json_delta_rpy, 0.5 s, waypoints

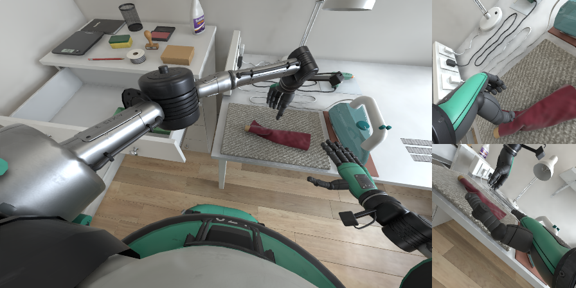R 343 -325 39, 37 7 -93, 91 19 38, 94, tips 118 39 41, 26 144 97, 4 153 102, -18 145 97, -40 123 85. L 550 -153 96, -27 3 -96, -96 8 27, 57, tips 15 -11 125, 21 -83 125, 4 -83 125, -12 -83 122, -28 -86 109. Base. Camera 126 13 533, 48 10 -87, 17 -99 -2

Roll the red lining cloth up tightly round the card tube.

{"right": {"position": {"x": -0.2, "y": -0.4, "z": -0.3}, "rotation": {"roll": 0.1, "pitch": 0.0, "yaw": 0.0}, "thumb": {"thumb_x": 0.0, "thumb_y": 0.3, "thumb_z": -0.1}, "index": {"index_x": 0.1, "index_y": -0.5, "index_z": 0.6}, "middle": {"middle_x": 0.1, "middle_y": -0.7, "middle_z": 0.4}, "ring": {"ring_x": 0.1, "ring_y": -0.1, "ring_z": 0.1}, "little": {"little_x": -0.1, "little_y": -0.1, "little_z": 0.1}}, "left": {"position": {"x": 13.0, "y": -11.9, "z": -6.2}, "rotation": {"roll": 0.2, "pitch": 3.6, "yaw": 0.6}, "thumb": {"thumb_x": 0.1, "thumb_y": -0.2, "thumb_z": 0.0}, "index": {"index_x": -0.1, "index_y": 0.5, "index_z": 0.0}, "ring": {"ring_x": 0.0, "ring_y": -0.2, "ring_z": 0.0}, "little": {"little_x": 0.0, "little_y": 0.5, "little_z": 0.0}}}
